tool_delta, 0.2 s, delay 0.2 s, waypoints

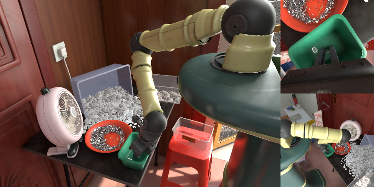R -26 621 572, -29 92 26, 68 0 74, 17. Camera 640, -1 51 86, 100 3 0

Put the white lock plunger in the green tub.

R504498502500500499497
